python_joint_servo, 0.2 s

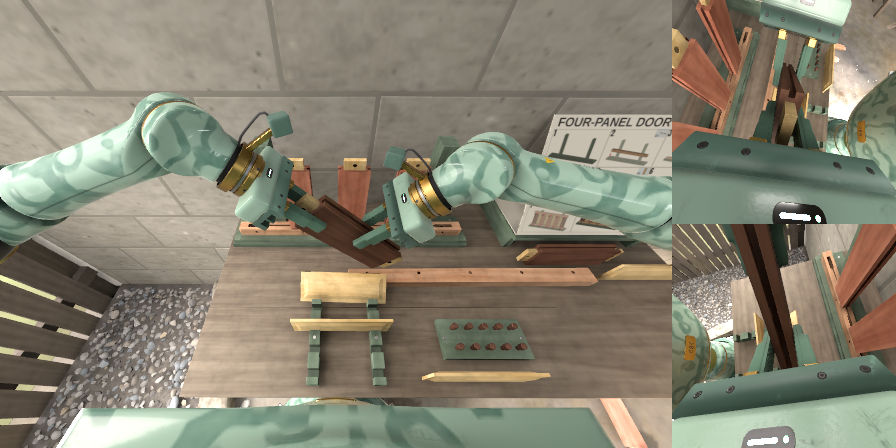R joints 81 49 -79 125 -102 61 -37, 391 -46 260, 0 70 -71, 100 0 0, 26. L joints 79 45 -68 124 -104 71 -35, 391 30 309, 0 -71 -70, -100 0 0, 24. Torso joints 330. Base. Head 0 51. Camera 145 0 600, 62 0 -78, 0 -100 0
right.servo_j([1.410, 0.862, -1.385, 2.174, -1.779, 1.057, -0.641])
right.gripper.move(0.026)
left.servo_j([1.378, 0.783, -1.182, 2.173, -1.823, 1.247, -0.612])
left.gripper.move(0.024)
torso.move(0.330)
base.move(0.000, 0.000, 0.000)
head.move(-0.001, 0.898)

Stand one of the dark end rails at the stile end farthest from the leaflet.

right.servo_j([1.410, 0.863, -1.384, 2.176, -1.778, 1.058, -0.640])
right.gripper.move(0.039)
left.servo_j([1.380, 0.784, -1.183, 2.175, -1.826, 1.248, -0.609])
left.gripper.move(0.000)
head.move(-0.004, 0.896)
